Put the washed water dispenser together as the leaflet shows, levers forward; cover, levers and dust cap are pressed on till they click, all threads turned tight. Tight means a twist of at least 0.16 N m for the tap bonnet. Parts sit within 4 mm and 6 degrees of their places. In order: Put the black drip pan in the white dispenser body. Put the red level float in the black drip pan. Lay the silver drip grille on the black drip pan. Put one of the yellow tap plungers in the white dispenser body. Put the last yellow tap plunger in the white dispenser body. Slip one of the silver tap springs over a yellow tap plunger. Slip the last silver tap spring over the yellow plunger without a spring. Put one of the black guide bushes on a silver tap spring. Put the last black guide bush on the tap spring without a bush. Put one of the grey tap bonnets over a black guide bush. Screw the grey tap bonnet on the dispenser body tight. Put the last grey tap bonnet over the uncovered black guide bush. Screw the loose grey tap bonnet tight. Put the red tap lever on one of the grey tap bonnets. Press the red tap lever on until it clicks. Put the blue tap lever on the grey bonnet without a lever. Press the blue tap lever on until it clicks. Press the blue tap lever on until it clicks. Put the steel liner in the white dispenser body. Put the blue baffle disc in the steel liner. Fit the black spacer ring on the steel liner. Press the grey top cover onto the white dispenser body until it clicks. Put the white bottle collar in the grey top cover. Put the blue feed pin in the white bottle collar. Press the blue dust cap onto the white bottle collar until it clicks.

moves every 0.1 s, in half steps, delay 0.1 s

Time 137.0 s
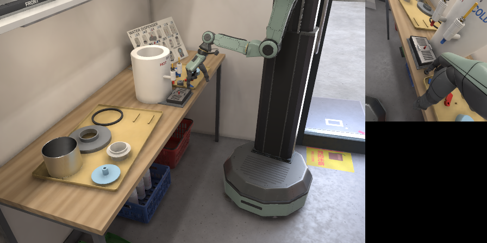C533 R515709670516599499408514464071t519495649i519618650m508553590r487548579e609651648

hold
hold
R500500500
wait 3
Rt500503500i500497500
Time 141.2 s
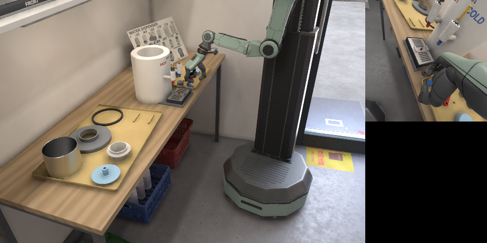C533 R512708670513599497405512472016t522531629i523582630m508552590r487548580e610651647

R466504493504552516500
R470504493506546516500
R476510493506538512500
R482516494504530510500
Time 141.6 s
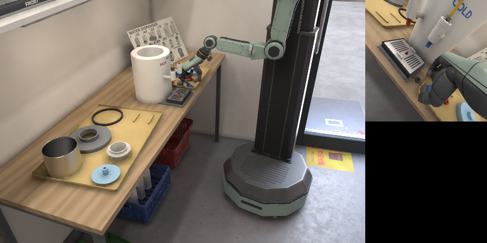C533 R504709668502600498400502508016t522531629i523582630m508552590r487548580e615651644

R490522496504522508500
R496524498504514504500
R500520498502506502500
R500508500
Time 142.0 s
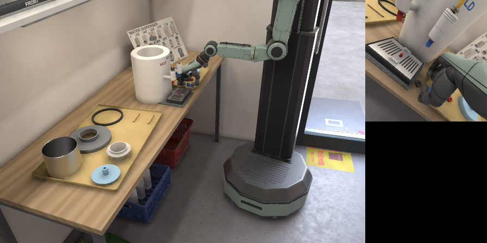C533 R502713667498600501403497524016t522531629i523582630m508552590r487548580e617652643

hold
hold
hold
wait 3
R498512498
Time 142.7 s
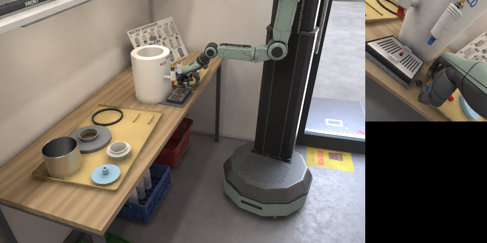C533 R502715668497600501403497526016t522531629i523582630m508552590r487548580e617652643

R498524496
R498524494
R498522494
R498518496
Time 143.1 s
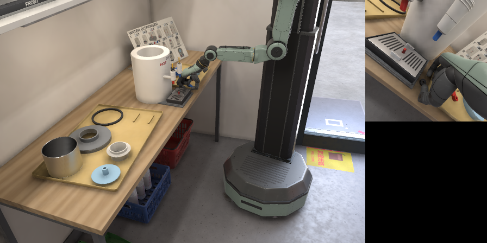C533 R501720667497600501403497526016t522531629i523582630m508552590r487548580e616651643

R500514496
R500508498
hold
hold
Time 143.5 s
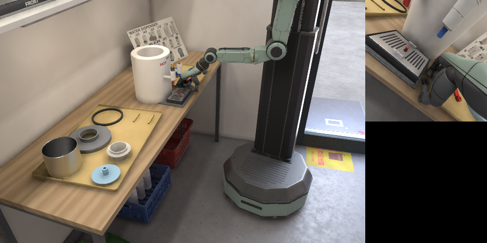C533 R501722666497600501403497526016t522531629i523582630m508552590r487548580e616651643

hold
Rt500499500
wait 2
R502502500500502500500t500503500i500497500
Rt500505500i500495500
R502504498
Ri501495500
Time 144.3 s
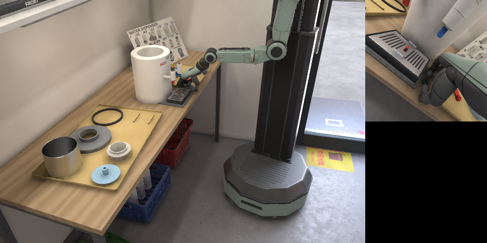C533 R501722666497600501404497526013t522533628i523579630m508552590r487548580e616651643

R502502500i500496501
Rt500501501i500496501
Rt500503500i500498500
Rt500500499m500500499
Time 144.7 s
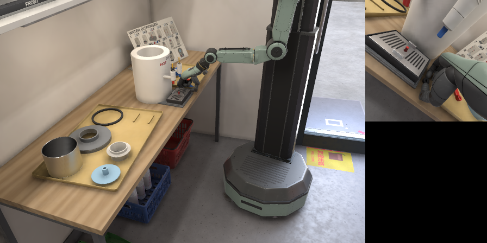C533 R501722666497600501404496527008t522536628i524574631m508552590r487548580e616651643

Rt501502498i501497498m500500496r500500497
Rr500500496
Ri500497499m500500496
Rt500502500m500500496r500500497
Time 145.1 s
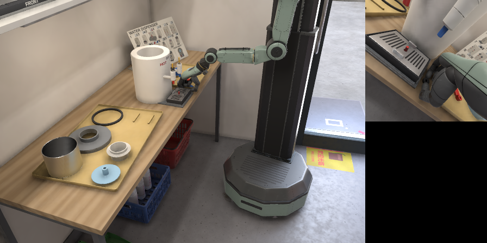C533 R501722666497600501404497527007t523537627i524573630m508552587r487549577e616651643

R500492500m500500496r500500497
R500472500m500500496r500500497
R500468500t500503499i501496499m500500496r500501497
R500484500
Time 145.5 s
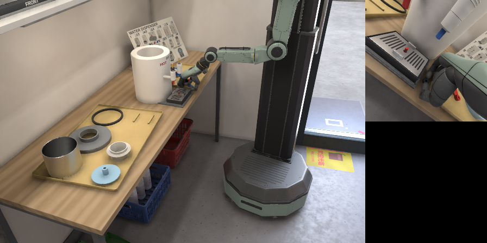C533 R501719666497600501404497527006t523537628i524573630m508552581r487549573e616652643

Rm500501498r500501497
hold
hold
hold
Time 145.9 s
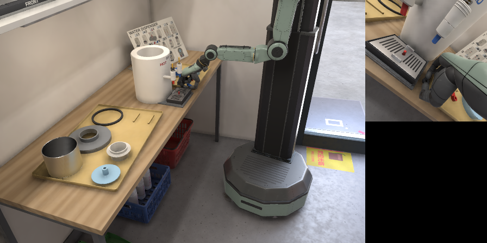C533 R501717666497600501404497527007t522537628i524572630m508553578r487550570e617652643

hold
hold
R498468498
R496436496500504500500
R498412494500516500500
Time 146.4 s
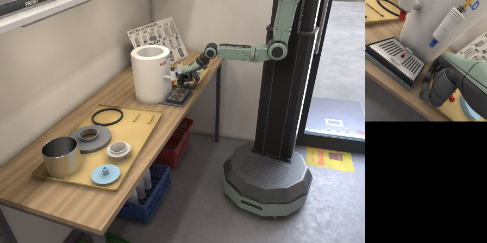C533 R501715666497600501404497527007t522537628i524572630m508553578r487550569e617652643

R502398490500528500500
R504390486500536500500
R506388482498540498500
R509390478498542498500
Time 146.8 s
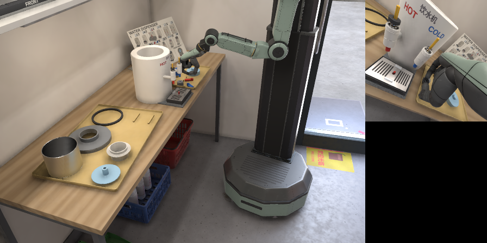C533 R501690663496600502412496548007t522537628i524572630m508553578r487550569e617652642

R509396474500540498500
R501410472500534498500
R489426474500528498500
R465440479500522498500
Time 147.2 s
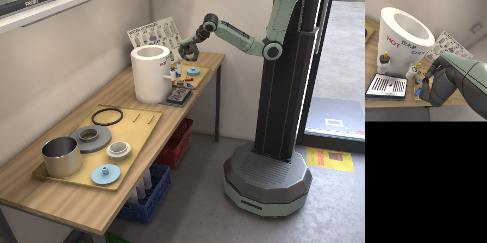C533 R502668658496600502429496571007t522537628i524572630m508553578r487550569e608651641

R448450483500518498500
R446466489500512498500
R456484493500504498500
R478506497
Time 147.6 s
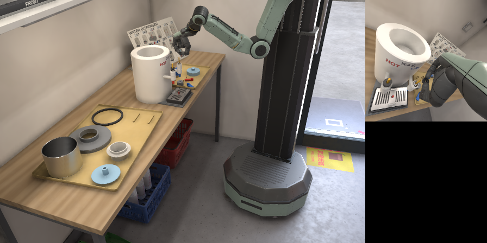C533 R492659655497600503438496579007t522537628i524572630m508553578r487550569e591647639

R496518500
R502514500
hold
hold
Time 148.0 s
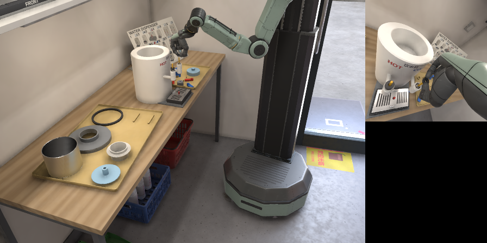C533 R491662654498600502438497578007t522537628i524572630m508553578r487550569e589646639

hold
hold
hold
hold
R500502500
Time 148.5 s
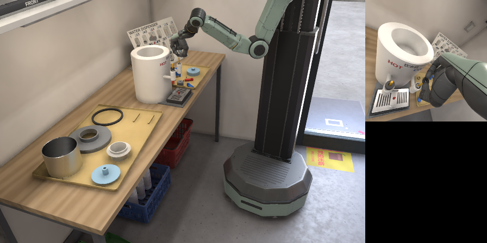C533 R490662654498600502438497578007t522537628i524572630m508553578r487550569e589647639

R500508500502500500500
R500512500
R500510500
R500510500
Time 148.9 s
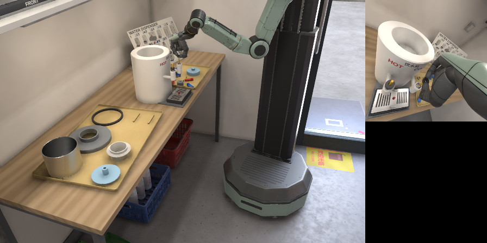C533 R490663655498600503438496578007t522537628i524572630m508553578r487550569e590647639

R500512500
R500512500
R500510500
R500510500
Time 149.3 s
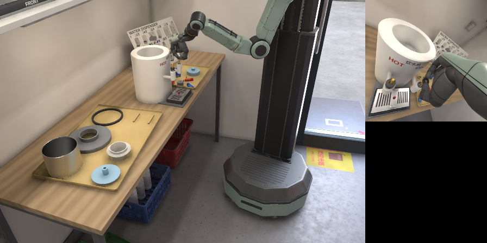C533 R490666655498600503438496578007t522537628i524572630m508553578r487550569e591647639

R500510500
R500510500
R500510500
R500512500
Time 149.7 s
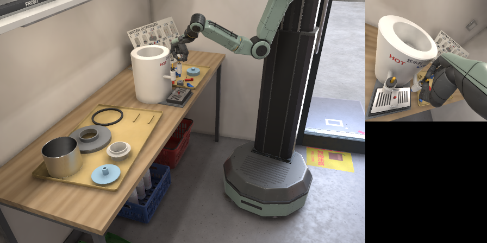C533 R490668655498600503438496578007t522537628i524572630m508553578r487550569e592647639

R500512500
R500512500
R502510500
R502508500t502504499i500497499r500501500
